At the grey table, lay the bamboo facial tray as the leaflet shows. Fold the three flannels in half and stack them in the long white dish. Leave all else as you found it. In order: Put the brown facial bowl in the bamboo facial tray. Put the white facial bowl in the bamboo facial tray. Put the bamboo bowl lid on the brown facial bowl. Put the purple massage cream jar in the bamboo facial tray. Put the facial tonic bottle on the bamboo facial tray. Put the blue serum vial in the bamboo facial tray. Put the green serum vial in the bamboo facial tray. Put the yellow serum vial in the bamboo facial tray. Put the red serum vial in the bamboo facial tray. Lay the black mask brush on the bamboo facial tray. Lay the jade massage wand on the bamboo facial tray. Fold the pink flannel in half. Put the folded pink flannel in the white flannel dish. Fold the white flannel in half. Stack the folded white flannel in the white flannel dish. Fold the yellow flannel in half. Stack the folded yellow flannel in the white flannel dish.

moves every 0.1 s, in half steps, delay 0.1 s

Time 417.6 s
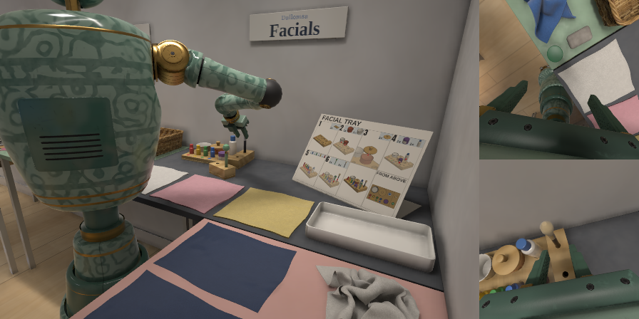C518 R502578576530577556588500453036e522523481 L356560522501600499596500527110e286499503

R519478459498466500500e498516416
R519486455498466500500
R518490451498466500500e486520417
R516494448500466500500e476530418
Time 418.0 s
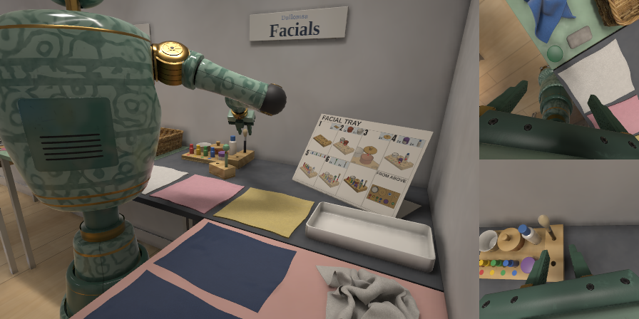C518 R506573566515578561597500477036e520527462 L356560522501600499596500527110e286499503

R511500444500468500500e468538421
R509506441498466500500e461542428
R502512435498466500500e455540431
R498516430500466500500e452536433
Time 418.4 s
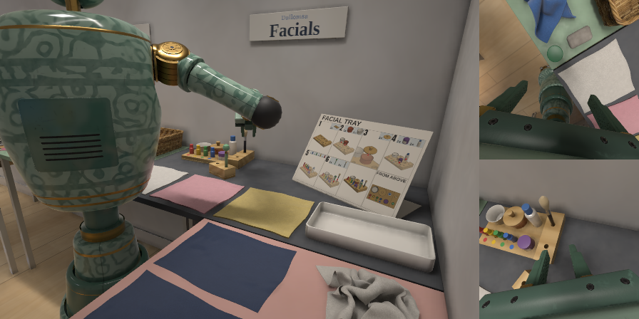C518 R509574553498579562600500502036e512535446 L356559522501600500596500527110e286499503

R489520427500468500500e448534438
R481524428498472500500e455518441
R474528431498482500500e453512443
R468530433498490500500e437528447
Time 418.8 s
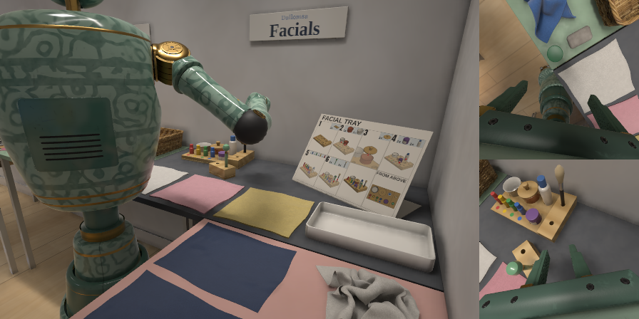C518 R506579537485579560597500524036e501540432 L356560522501600500596500527110e286499503

R461532442e430534454
R454534449
R445538464
R441540479
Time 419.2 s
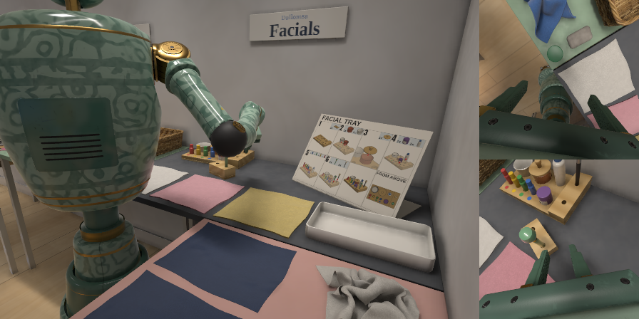C518 R496586525484579559596500527036e486546422 L356560522501600500596500527110e286499503

R450534500e455530497
R464524516
R478516521
R490510515
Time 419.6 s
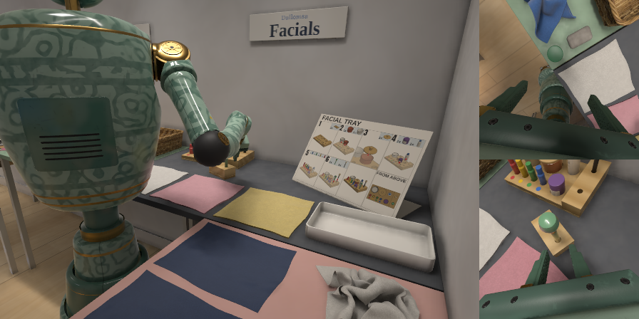C518 R487593525483579559596500527036e480551423 L356560522501600500596500527110e286499503

R497504506
R498500502
hold
hold
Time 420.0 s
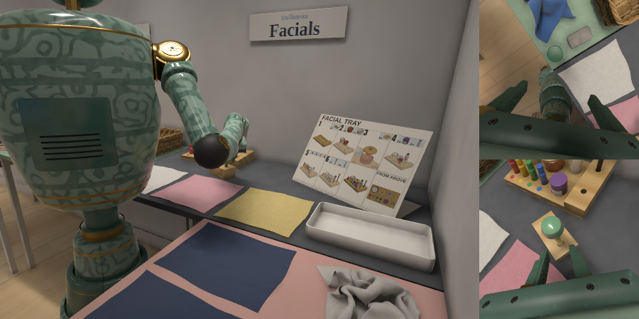C518 R485594527483579559596501527036e480553425 L356560522501600500596500527110e286499503

R500500502
R500502504502500500500
R499506510
R498508514
